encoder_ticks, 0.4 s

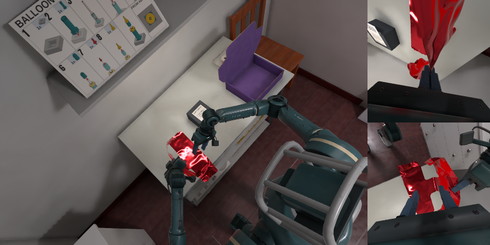R joints 68 22 -66 88 -94 76 66, 492 27 183, -1 54 -84, 13 84 53, 50. L joints 43 39 -46 108 41 -70 54, 557 150 153, 61 -27 -75, 4 95 -31, 2. Torso joints 382. Base. Camera 140 194 1247, 43 -19 -88, -70 -68 -20
2822,2295,1297,3044,973,2910,2803,50,2537,2493,1527,3276,2510,1247,2662,2,382,0,0,2048

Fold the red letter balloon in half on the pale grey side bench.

2857,2164,1343,2969,743,3087,2973,50,2537,2494,1528,3277,2512,1248,2662,0,382,0,0,2048
